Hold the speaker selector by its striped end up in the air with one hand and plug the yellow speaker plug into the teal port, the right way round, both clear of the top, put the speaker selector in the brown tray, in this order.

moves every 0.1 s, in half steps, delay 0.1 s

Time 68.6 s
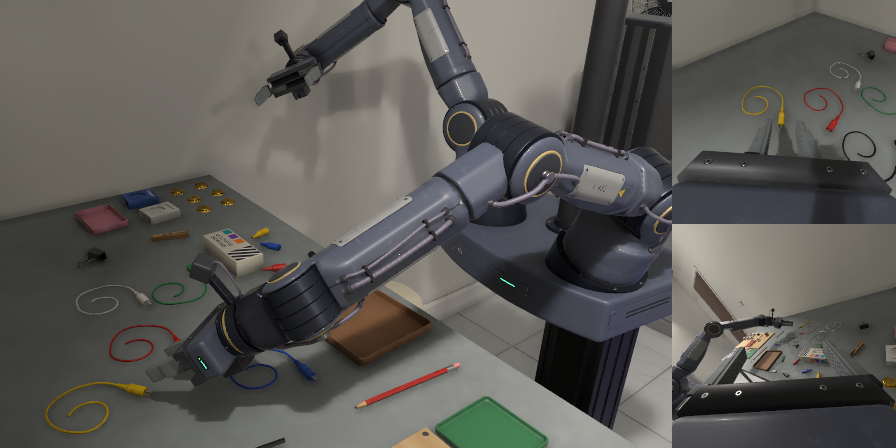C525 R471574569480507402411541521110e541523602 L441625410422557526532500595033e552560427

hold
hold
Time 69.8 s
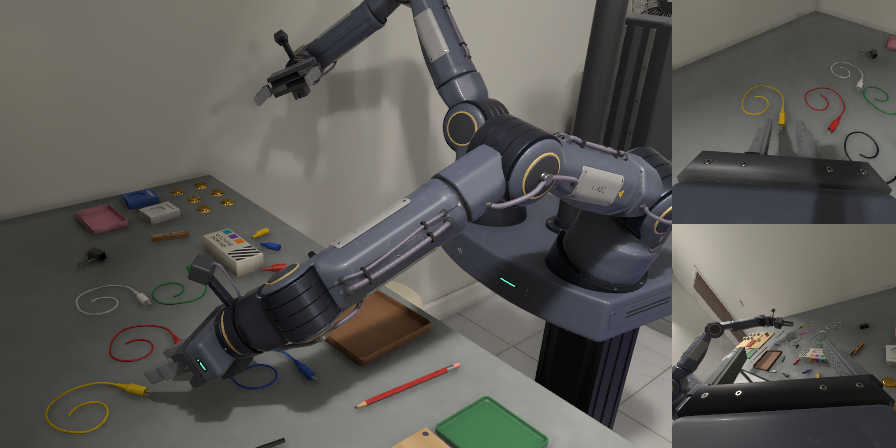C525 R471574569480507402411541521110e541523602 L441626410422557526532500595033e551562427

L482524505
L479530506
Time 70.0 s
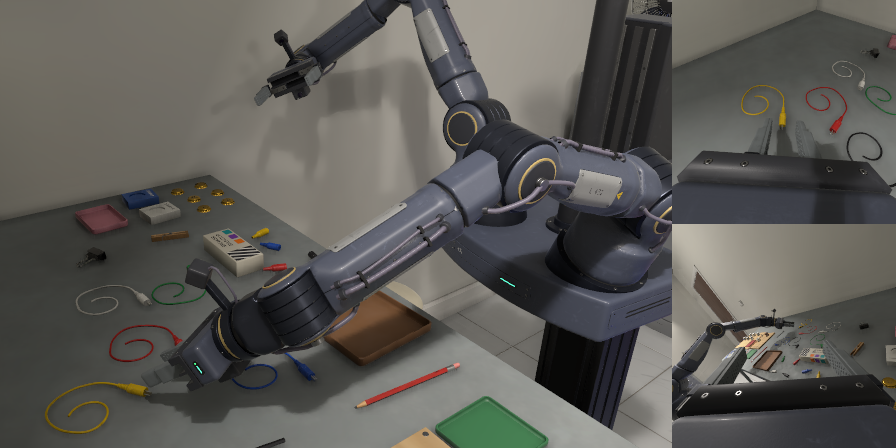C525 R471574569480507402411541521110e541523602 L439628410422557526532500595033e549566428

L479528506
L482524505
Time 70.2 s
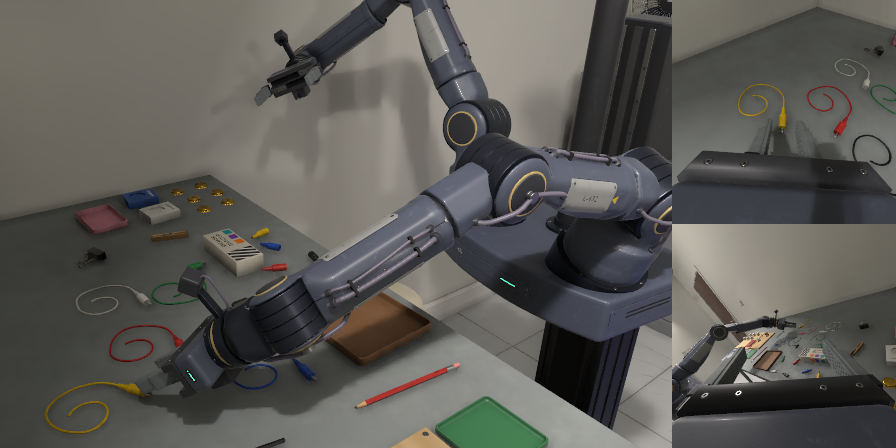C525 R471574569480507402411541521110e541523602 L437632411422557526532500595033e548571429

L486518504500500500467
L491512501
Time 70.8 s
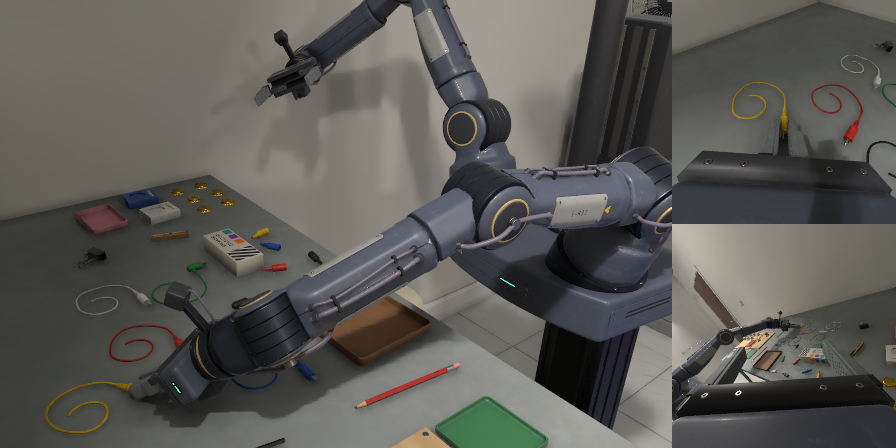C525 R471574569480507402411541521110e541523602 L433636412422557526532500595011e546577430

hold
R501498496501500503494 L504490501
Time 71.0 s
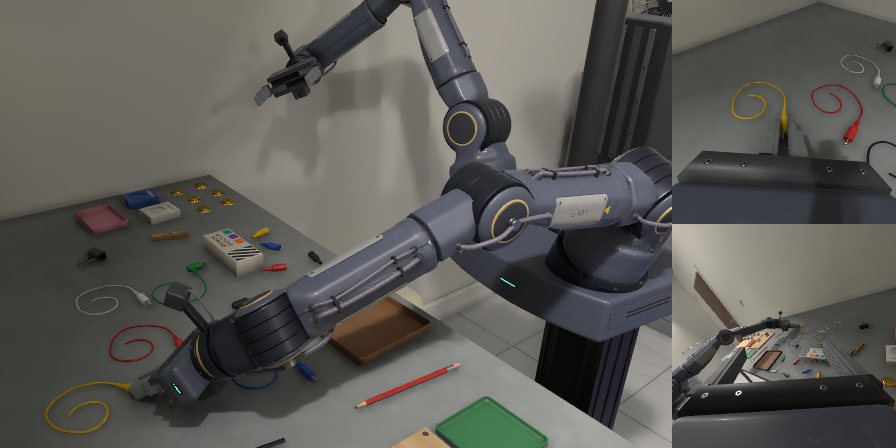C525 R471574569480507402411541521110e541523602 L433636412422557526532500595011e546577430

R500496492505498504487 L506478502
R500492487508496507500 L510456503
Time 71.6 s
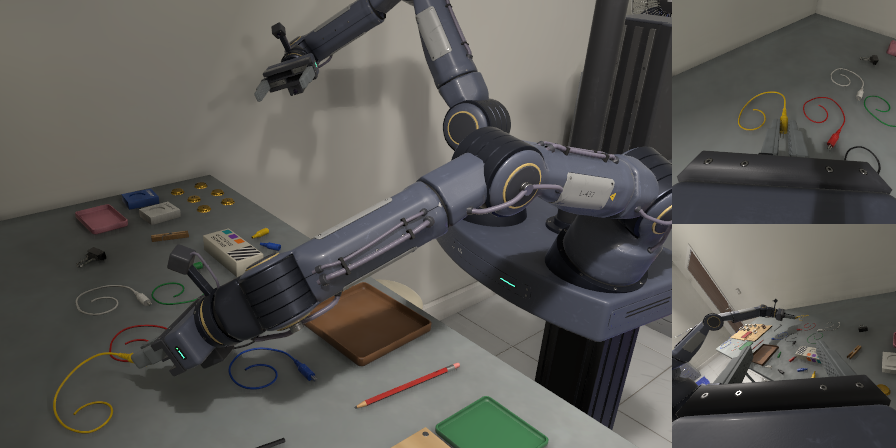C525 R470572564484515403407531520085e542521600 L435622413422557526532500595011e548566430

R495490475519492514494 L517410507
R495488475518492516500 L516410509
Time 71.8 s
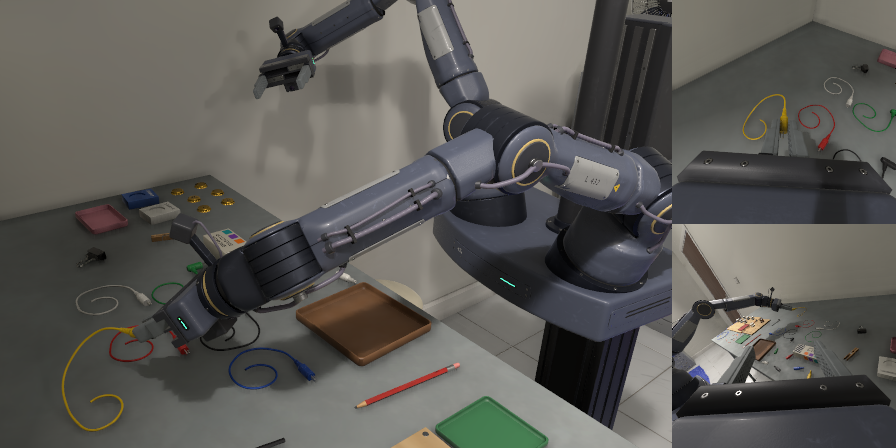C525 R469571561486523404405524519078e543519598 L437610414422557526532500595011e551556432

R493488475518492516494 L515412513
R493490475519492514500 L517424526497506501500e514454523
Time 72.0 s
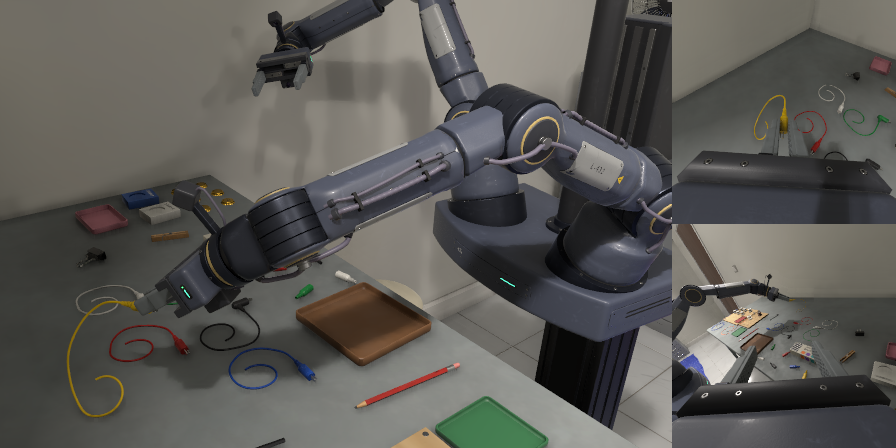C525 R468570559488528405403517518072e543518596 L438601415422557526532500595011e553550434

R495488475519492514494 L516434545497512501500
R494488477518492516500 L517452568495520503500
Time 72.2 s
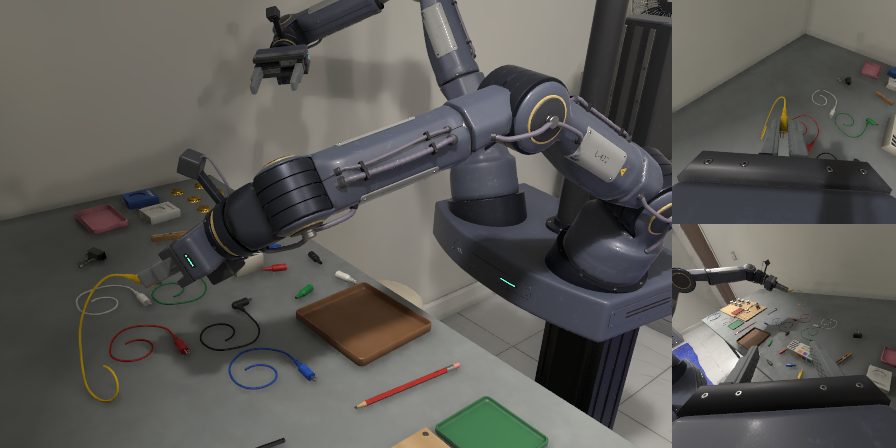C525 R467569556489534407402511516066e544518595 L440594419423557528536502593011e555545437

R495488475518492516493 L517462589493526502500
R493488475518492516500 L518474604491530503500
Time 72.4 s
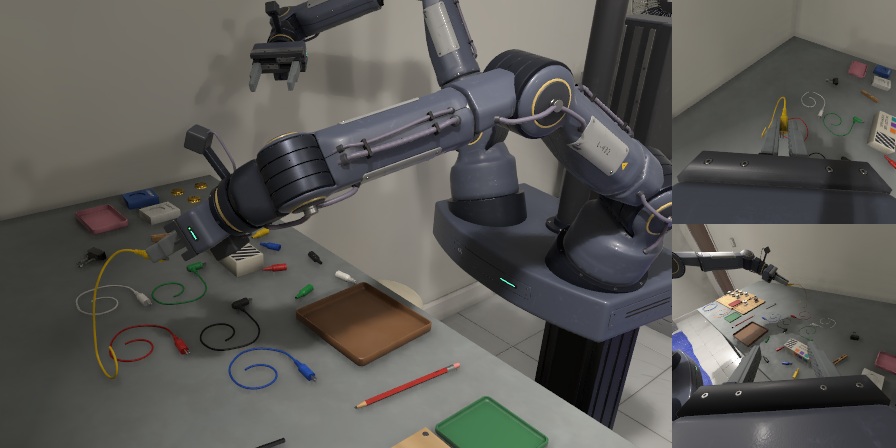C525 R466568554490540409401505513059e544517594 L442590429425557534544504590011e557541439

R494490477519494514494 L518480606491532503500
R495488475519492514500 L516480610491534503500
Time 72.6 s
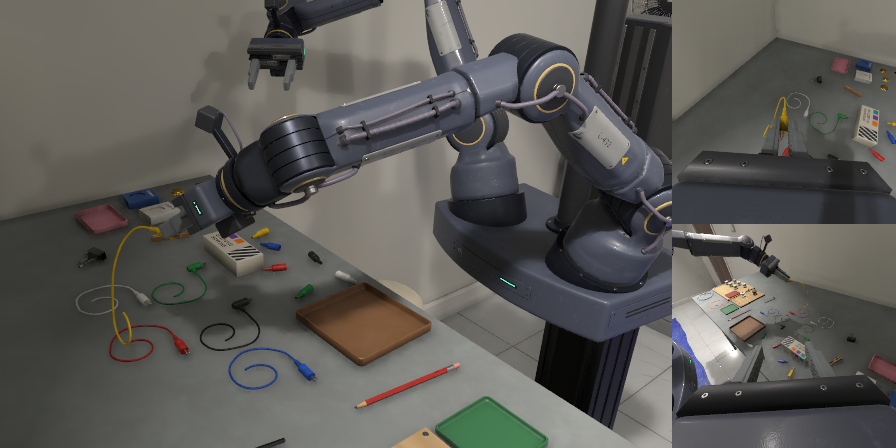C525 R465567551490546412401499511053e545516593 L444588439429558540554508584011e558537442

R493488475519492514493 L518480610491534503500
R493488477519492514500 L518480610491532503500
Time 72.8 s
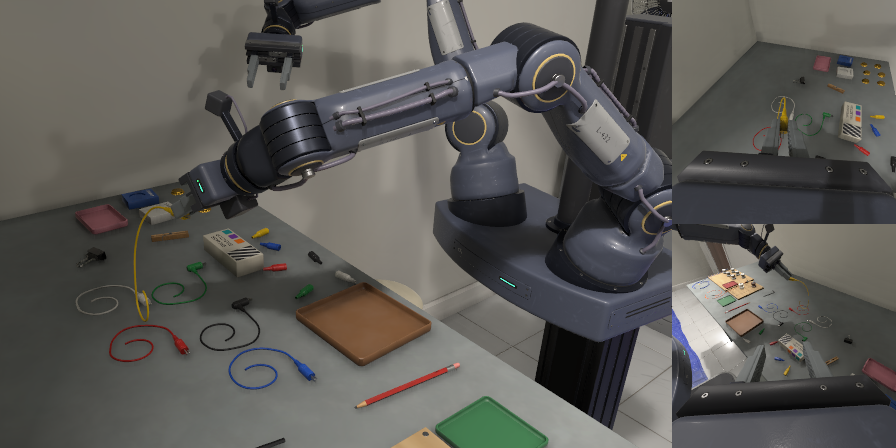C525 R464566549490550414400495508047e545516592 L445586448432558545561511578011e558536443

R493488477518492516494 L518480610491532503500
R493488477518492516500 L520480611491534503500
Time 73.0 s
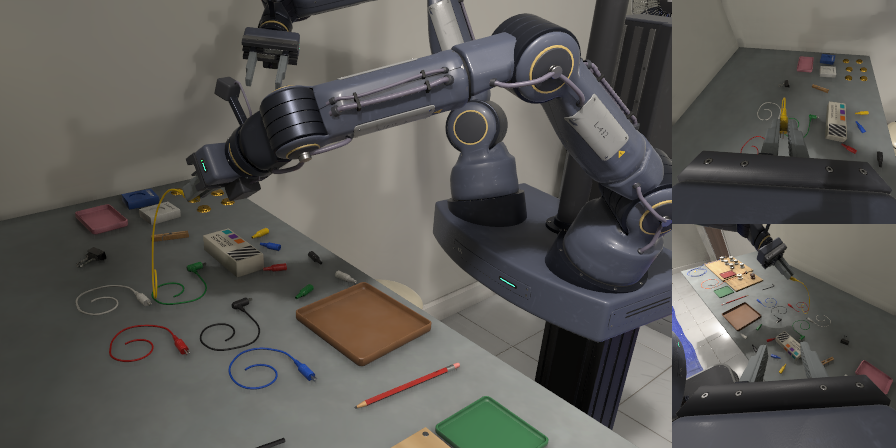C525 R463565547490556418401488503040e546515591 L447584463438559551571515568011e559533448

R493490477518492516494 L521482609491534503500
R494488477519494514500 L520482605491532503500
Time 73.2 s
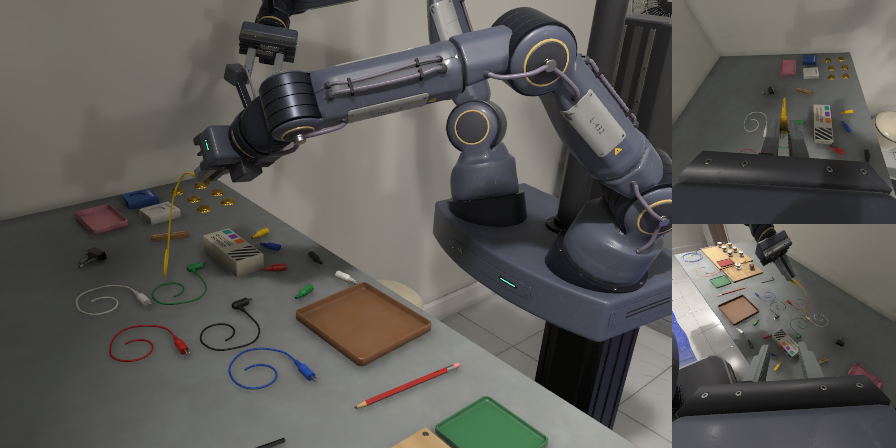C525 R462564544489561421402482499034e546515590 L449582474444560557579519558011e559532452

R493486475519494514500 L518480610491532503500
R495492475517492514500 L519480606491532503500
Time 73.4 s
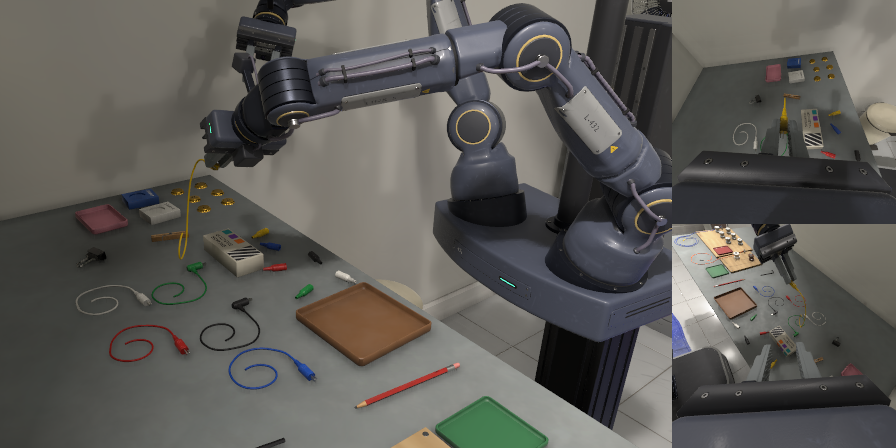C525 R461563542488566426403478496034e546514589 L451581486450562561585522548011e558532456

R493500475515494513500 L519480606491532503500
R494508473510496509500 L520482605491532503500
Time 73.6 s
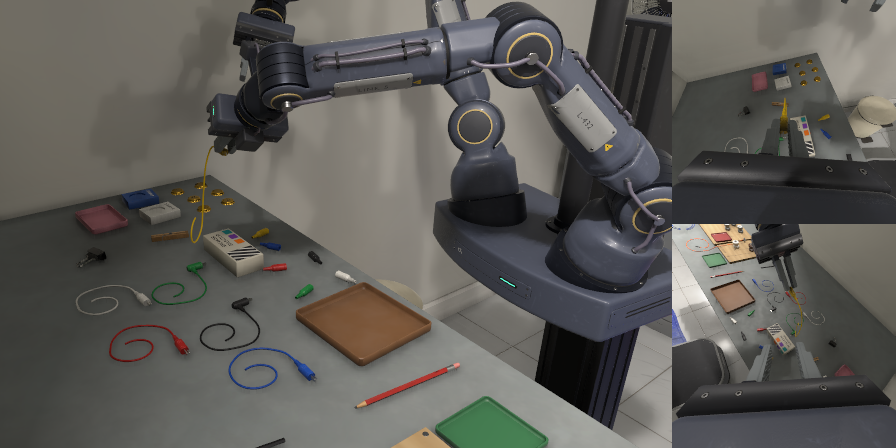C525 R460563539487569429404474492034e545514589 L453579496456564564590524537011e557532460

R497514470506498506500 L521480609492534504500
R498520472 L517484593493530502500
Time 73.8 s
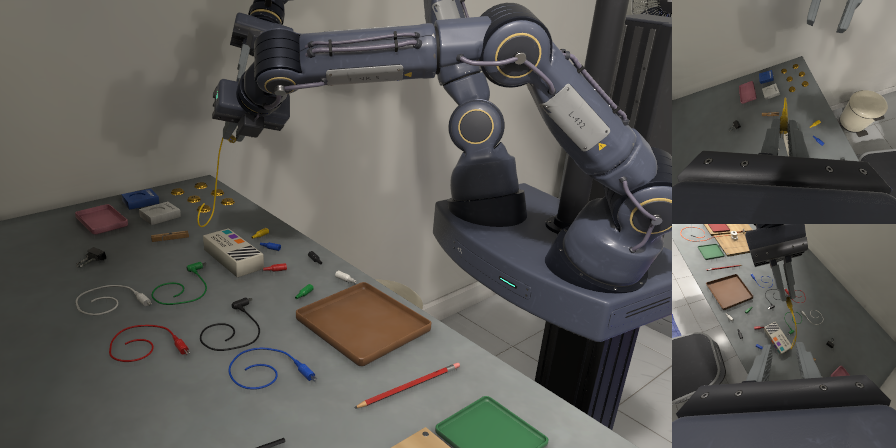C525 R459565536486571431405472490034e545514589 L455577508464565567593526525011e555533465

R498522474 L516484583493526502500
R500518481 L512488556495518503500
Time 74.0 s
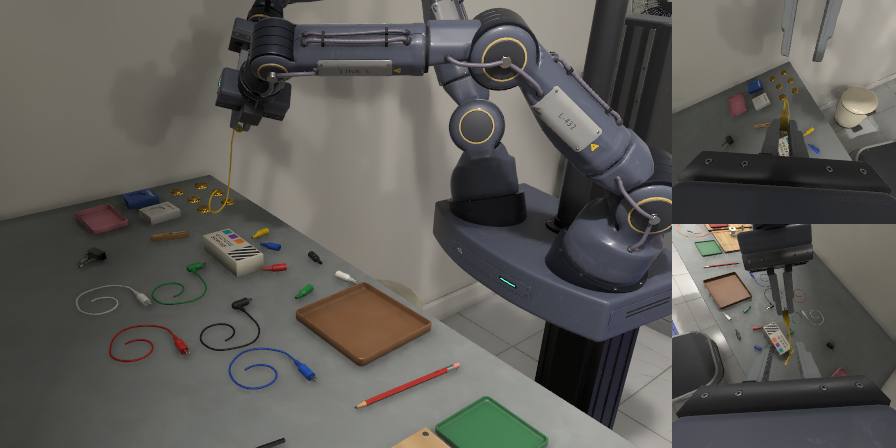C525 R458567534486571431405471490034e543515588 L457576517470567568595527515011e553536469

R502510488 L510492536497510501500
L506496514499504502500
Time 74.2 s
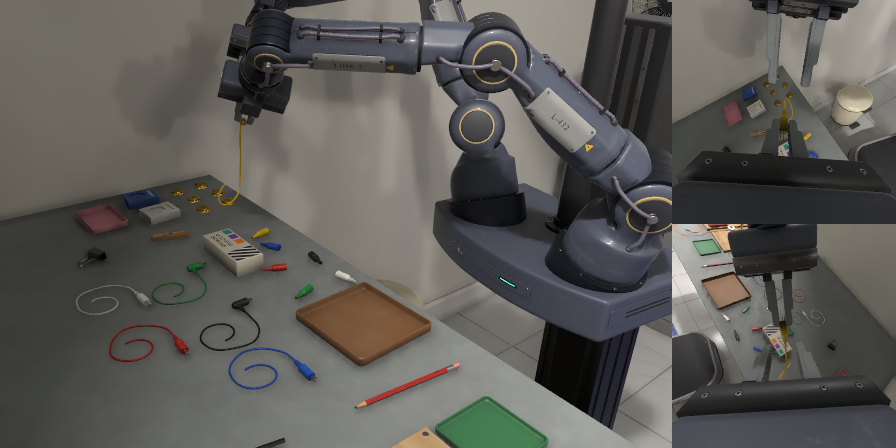C525 R458569533486571431405471490034e543515588 L458575521472567568595528511011e553536471

R503500497 L505496504
hold
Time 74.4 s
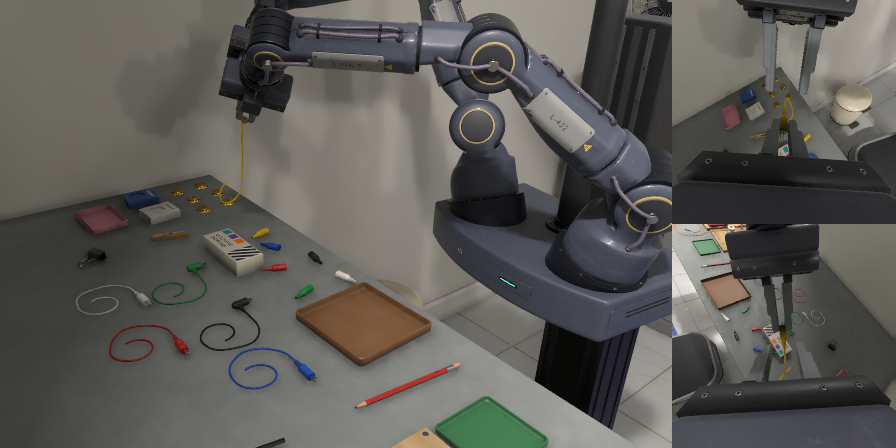C525 R458569532486571431405471490034e543515588 L458575522472567569595529510011e552537471

hold
hold
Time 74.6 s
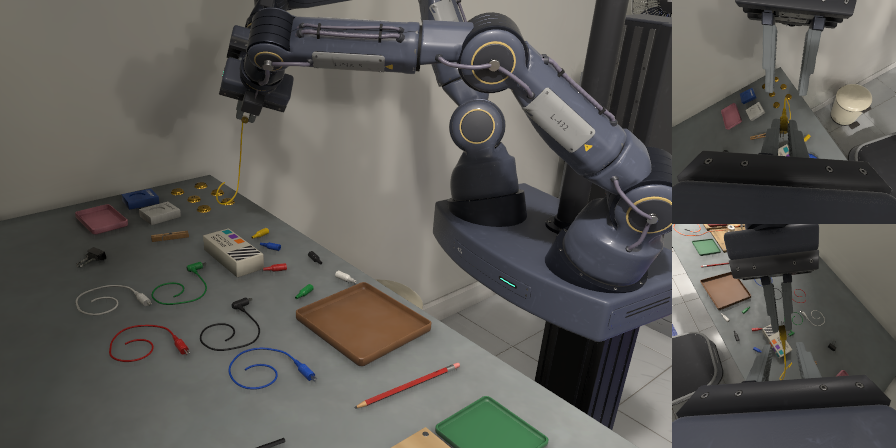C525 R458569532486571431405471490034e543515588 L458575522472567569595529510011e552537471

hold
R504496499
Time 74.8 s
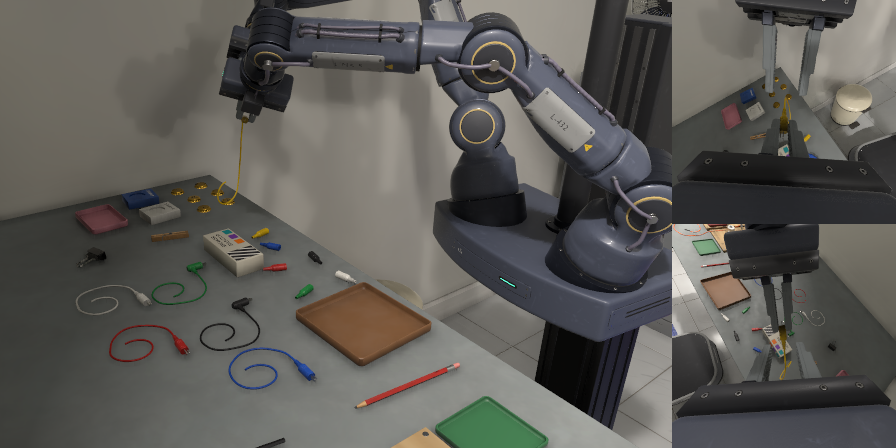C525 R458569532486571431405471490034e543515588 L458575522472567569595529510011e552537471

hold
R504496499
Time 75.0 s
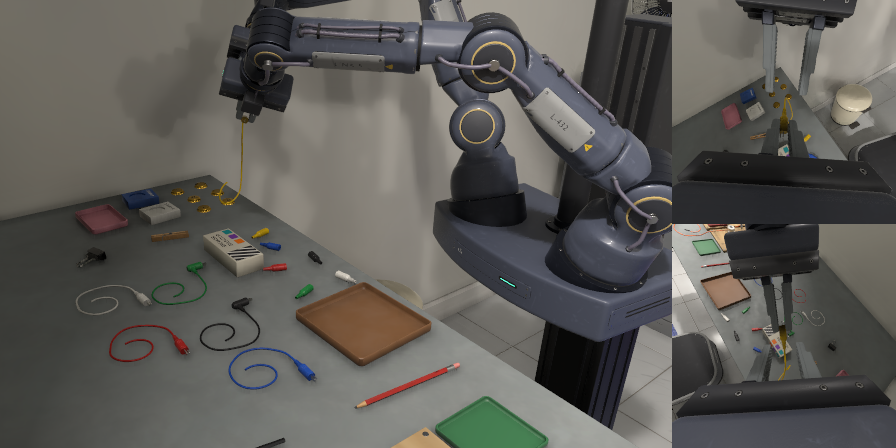C525 R458569532486571431405471490034e543515588 L458575522472567569595529510011e552537471

hold
hold
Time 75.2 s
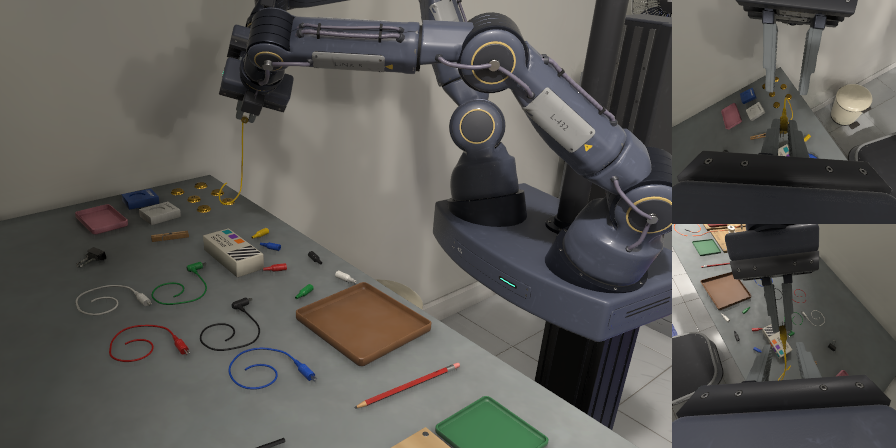C525 R458569532486571431405471490034e543515588 L458575522472567569595529510011e552537471

hold
hold
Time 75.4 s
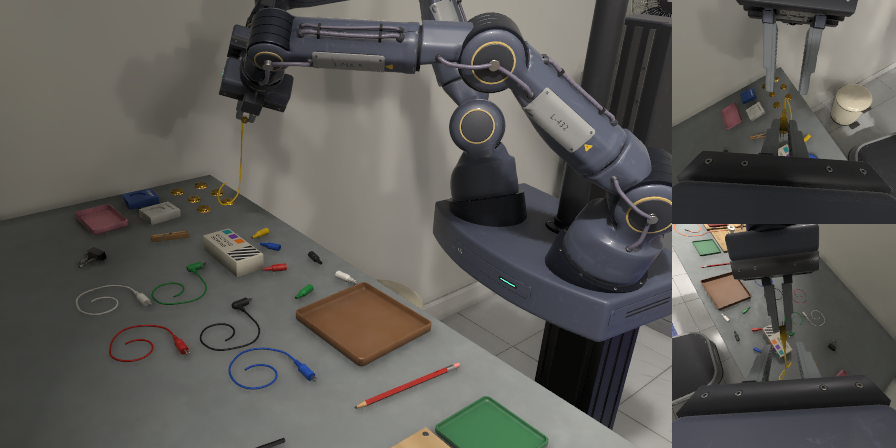C525 R458569532486571431405471490034e543515588 L458575522472567569595529510011e552537471

hold
R503500497500498500500
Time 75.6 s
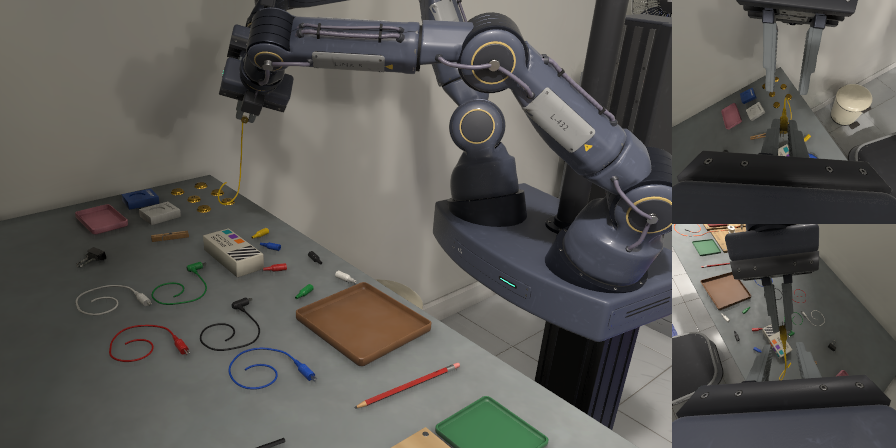C525 R458569532486571431405471490034e543515588 L458575522472567569595529510011e552537471

R502504494
R502510488
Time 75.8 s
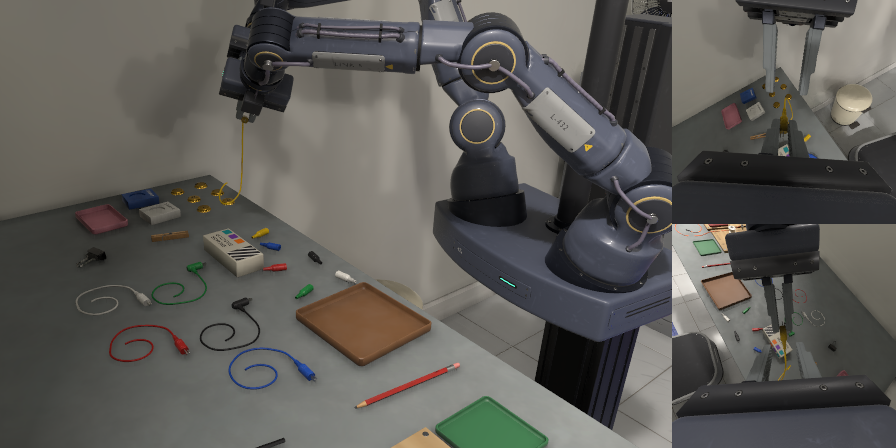C525 R458569532486571431405472490034e542515588 L458575522472567569595529510011e552537471

R501514482
R501520477502498501500
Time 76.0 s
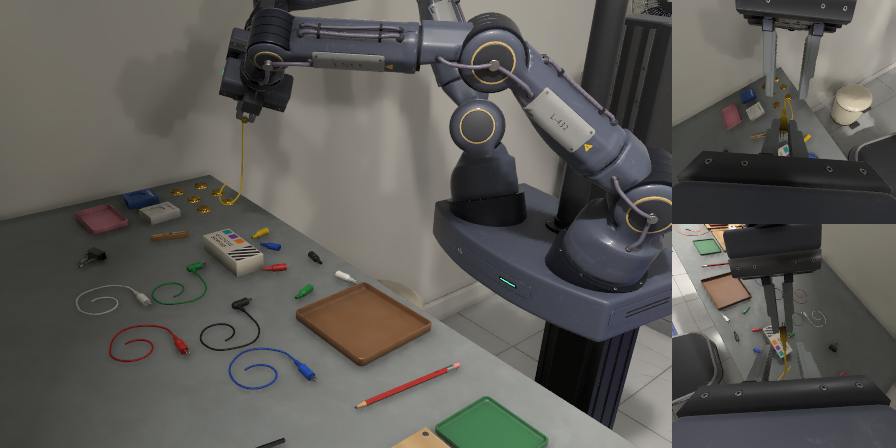C525 R458571530486571431405472489034e541516588 L458575522472567569595529510011e552537471

R500524473
R498522474
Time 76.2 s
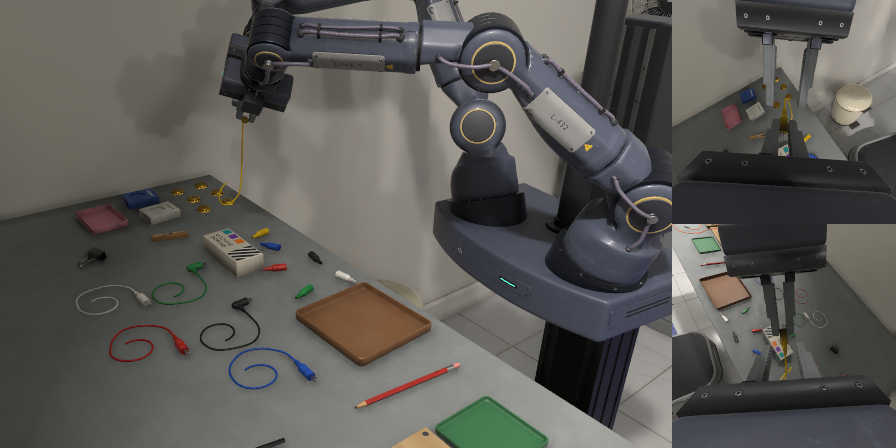C525 R458574527487571431405472488034e540516588 L458575522472567569595529510011e552537471

R499520477
R501516482
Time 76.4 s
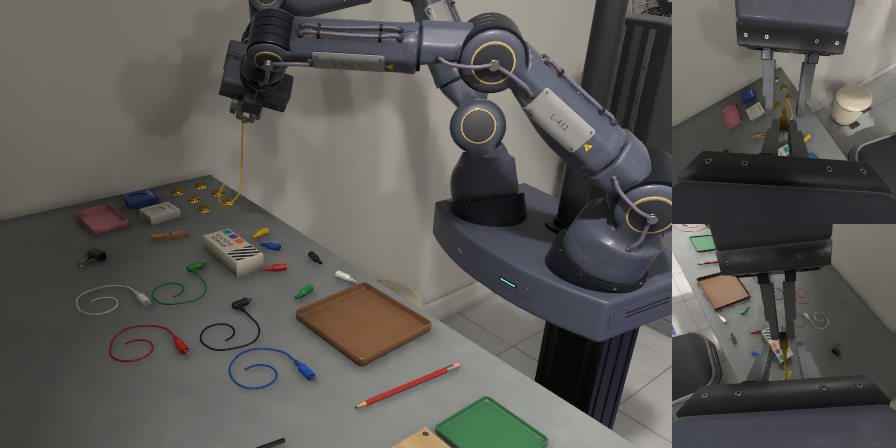C525 R457576525487571431405472488034e538517588 L458575522472567569595529510011e552537471

R502510488
R502502494
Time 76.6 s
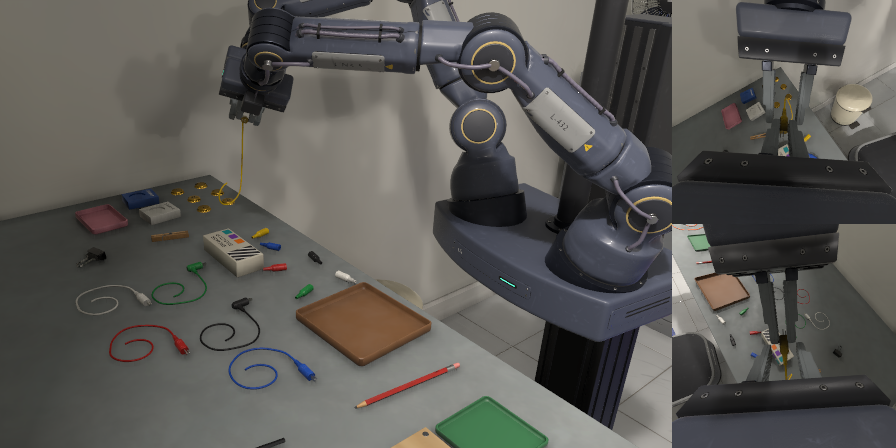C525 R457577524487571431405472488034e538517587 L458575522472567569595529510011e552537471

hold
hold
R502498501500500500466
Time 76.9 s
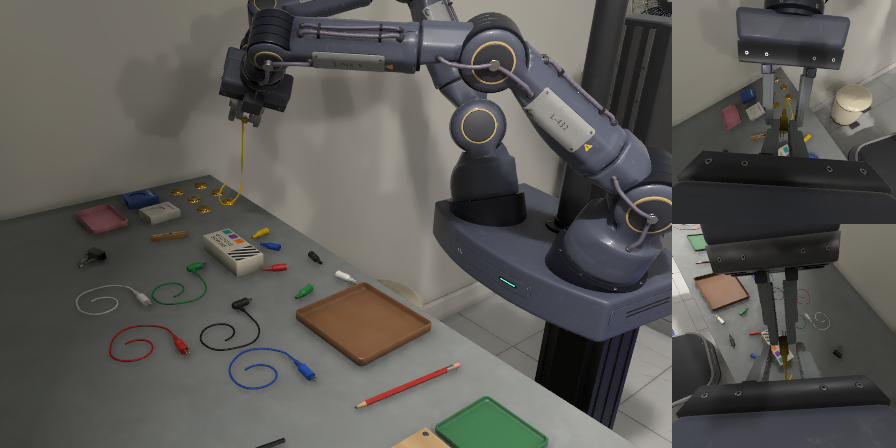C525 R457578523487571431405472488034e537517587 L458575522472567569595529510011e552537471

hold
R503500499
hold
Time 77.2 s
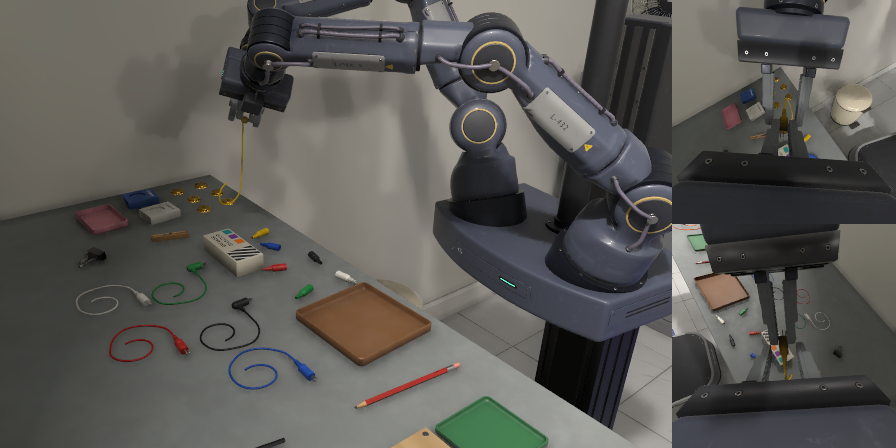C525 R457578523487571431405472488034e537517587 L458575522472567569595529510011e552537471

hold
hold
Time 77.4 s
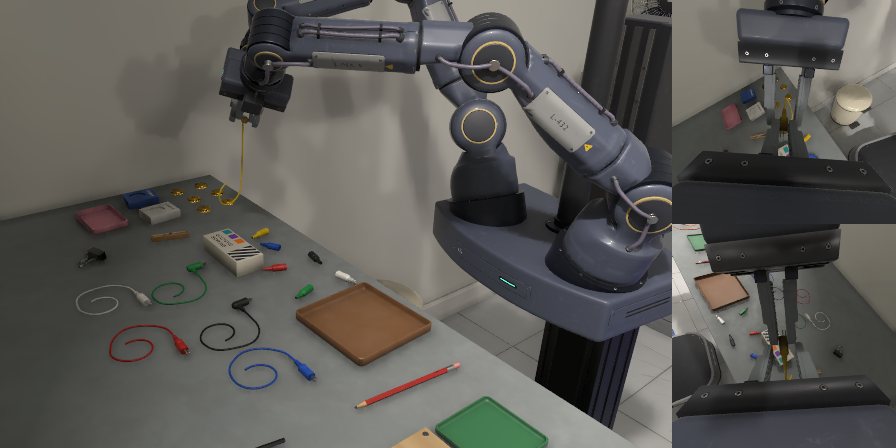C525 R457578523487571431405472488016e537517587 L458575522472567569595529510011e552537471

hold
hold
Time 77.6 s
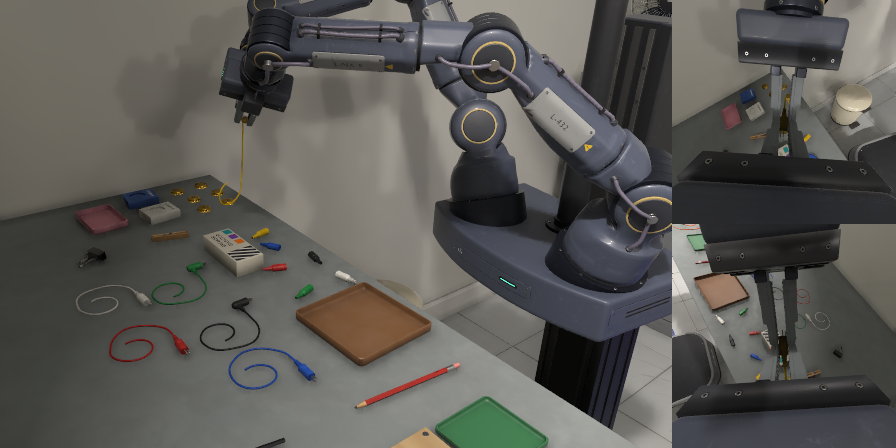C525 R457578523487571431405472488011e537517587 L458575522472567569595529510011e552537471

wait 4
L502498501500500500523
hold
hold
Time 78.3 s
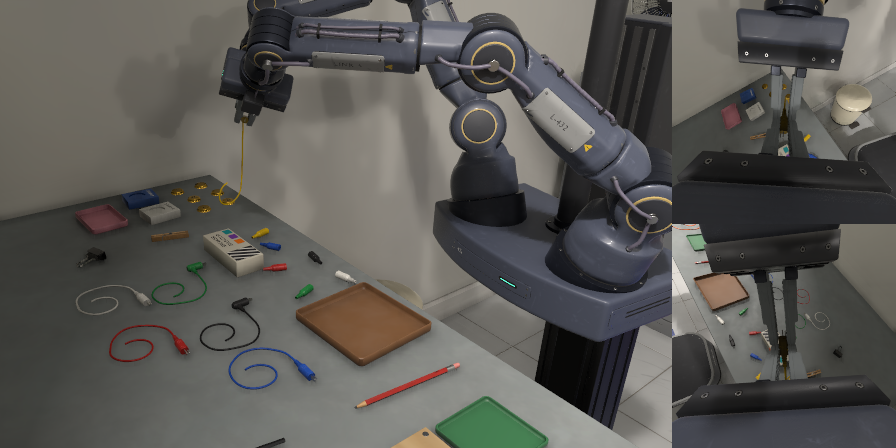C525 R457578523487571431405472488011e537517587 L458575522472567569595529510018e552537472

hold
hold
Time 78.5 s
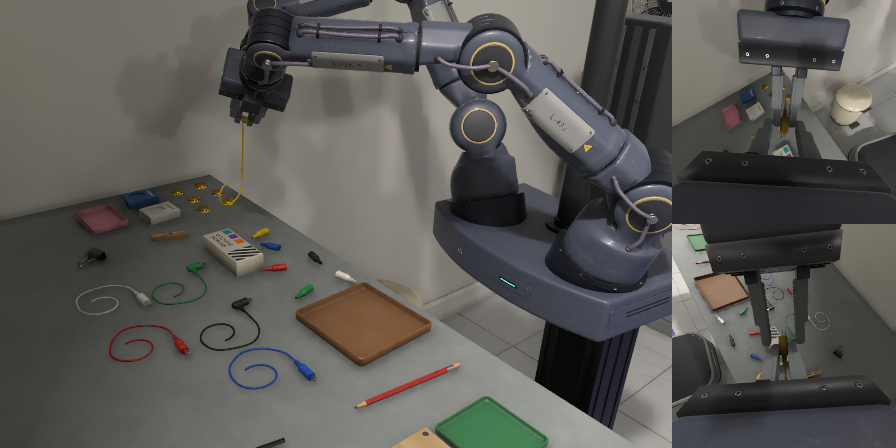C525 R457578523487571431405472488011e537517587 L458575522472567569595529510034e552537472

hold
L506496495
L508488488
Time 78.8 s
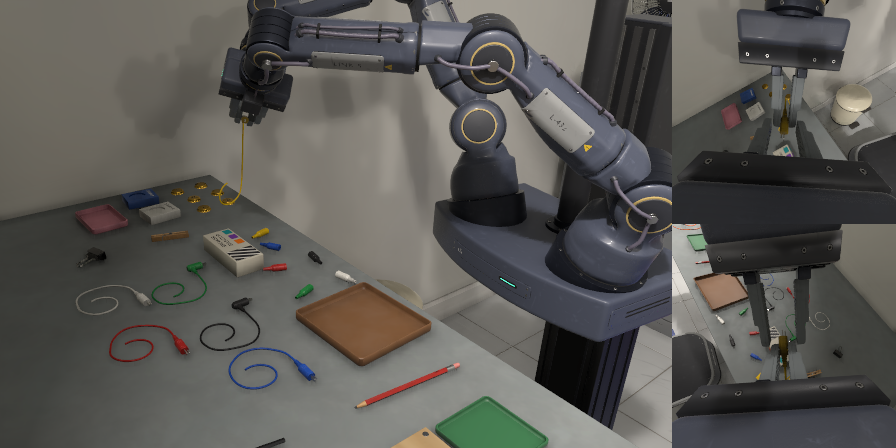C525 R457578523487571431405472488011e537517587 L458575522473567569595528510034e552537472

L511480478500500500505
L516474467
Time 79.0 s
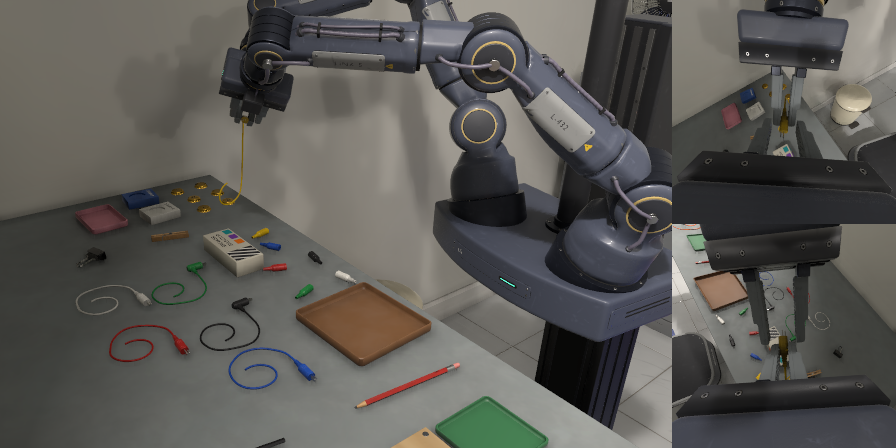C525 R457578523487571431405472488011e537517587 L458574521473567569595528510034e553536471

L517484457501494498516
L517502451502488494500e520476483
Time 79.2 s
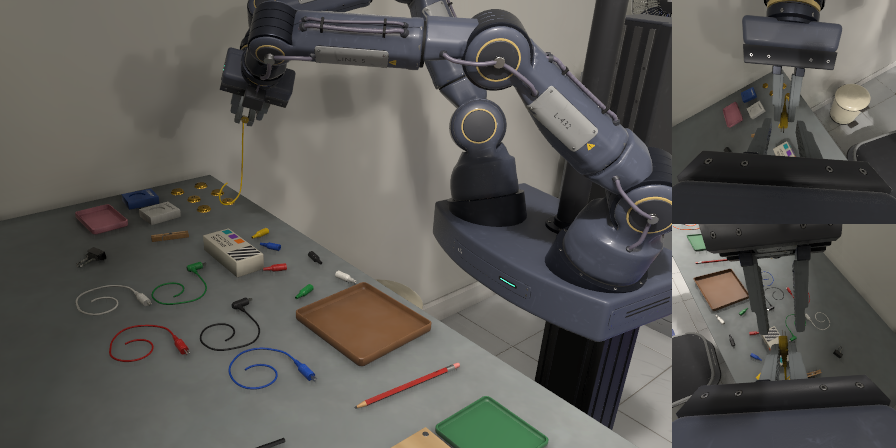C525 R457578523487571431405472488011e537517587 L460571517472567568595528511035e555533468

L513532452503482490519
L508562454506476487500
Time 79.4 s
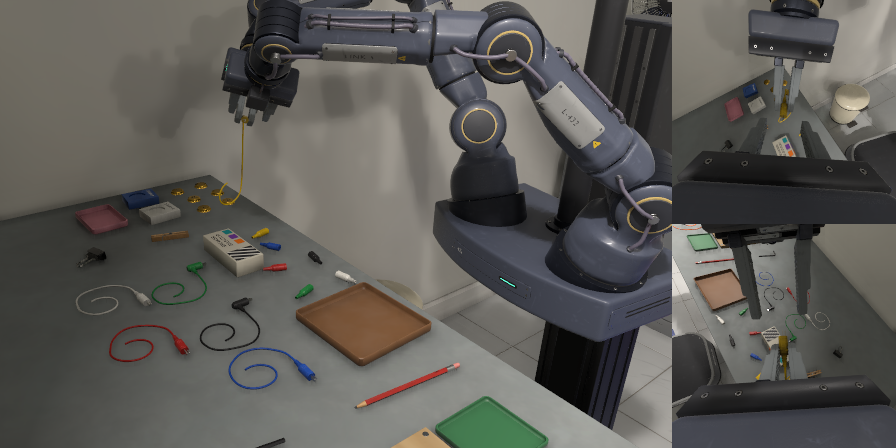C525 R457578523487571431405472488011e537517587 L461571513471568568595527514050e556532467

L504582453507472485510
L504594453507470485500
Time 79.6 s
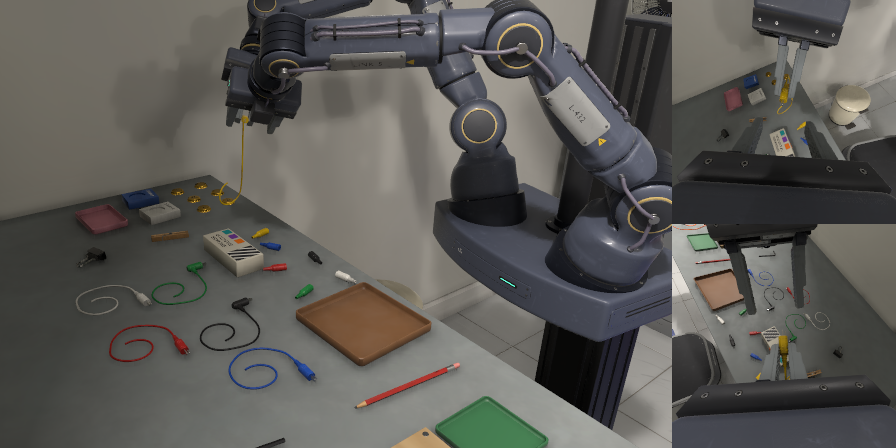C525 R457578523487571431405472488011e537517587 L461580507468568566595520525067e558530464

L504594453505470485506
L503594455505470485500
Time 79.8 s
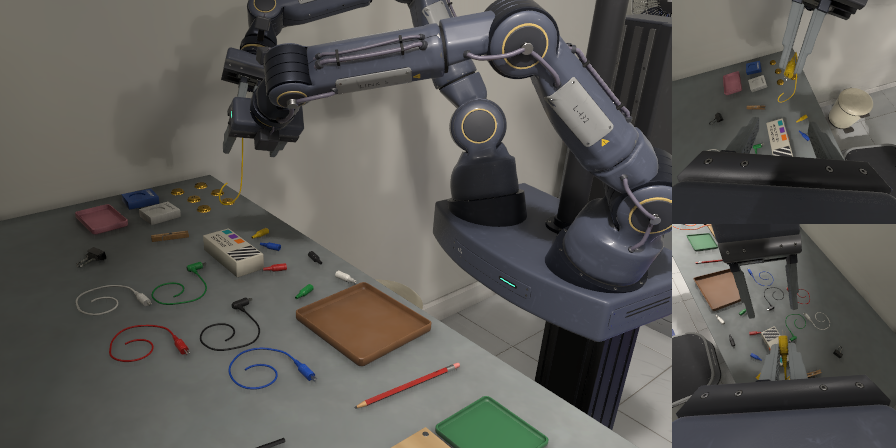C525 R457578523487571431405472488011e537517587 L461590502464568564592515536076e558530462

L500598458505472485500
L499598470506474487500
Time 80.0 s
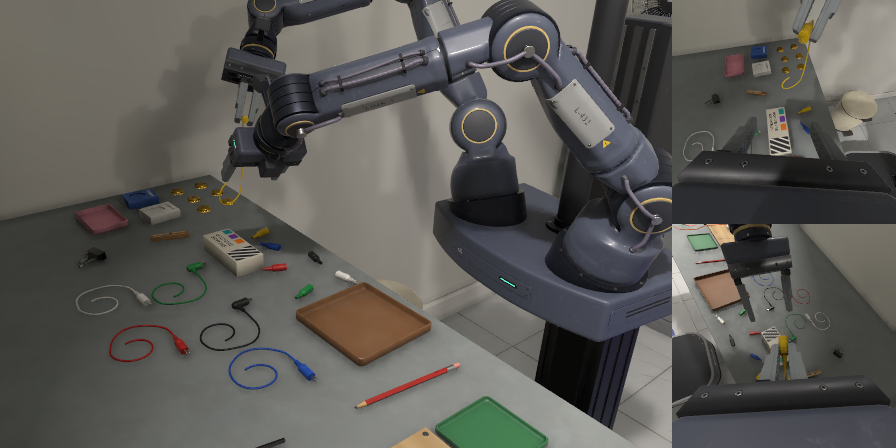C525 R457578523487571431405472488011e537517587 L461600498462569561588509546076e557532461

L498596480504480489500
L496584492502486492500
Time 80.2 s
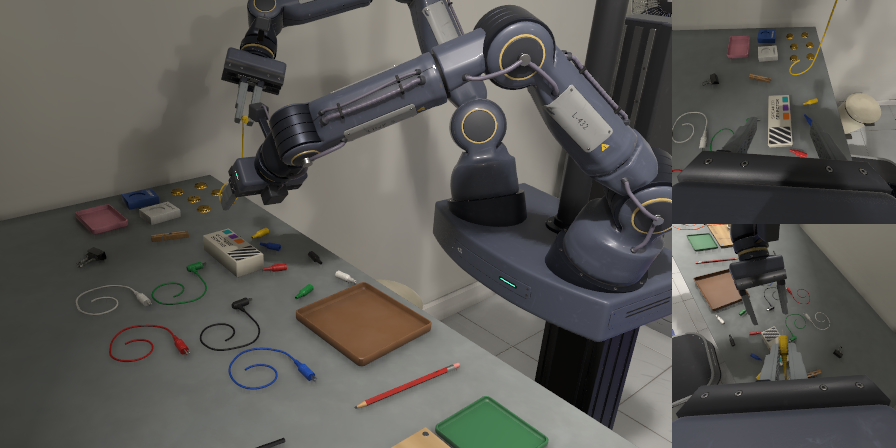C525 R457578523487571431405472488011e537517587 L461611495460570559584503554076e554535460

L496566499501490496500
L497546501501494498500
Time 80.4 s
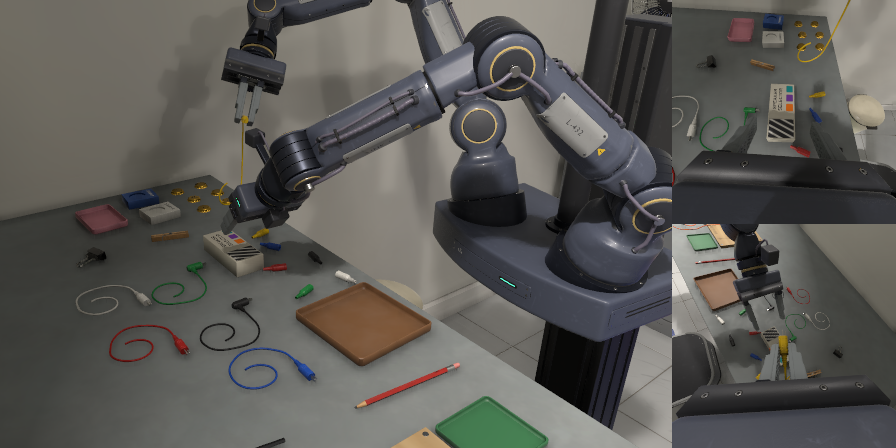C525 R457578523487571431405472488011e537517587 L460617494459571558583501556076e553537459

L499524502
L500508500500498500500
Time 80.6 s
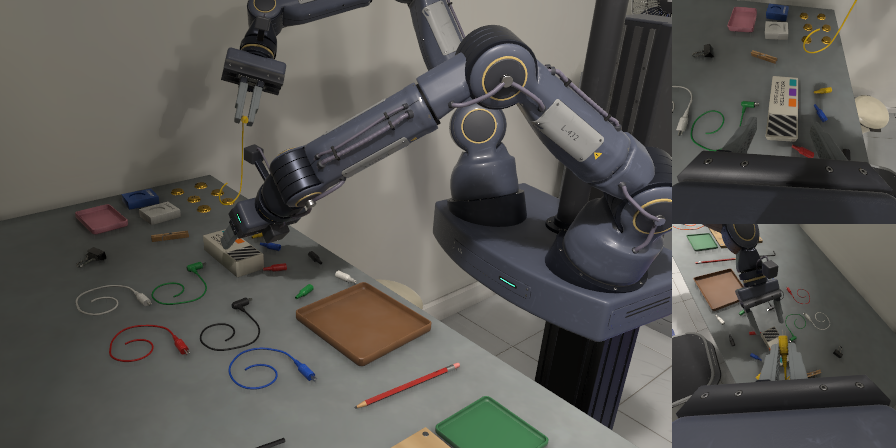C525 R457578523487571431405472488011e537517587 L459623495459571557581500559076e550540459

hold
L503496499
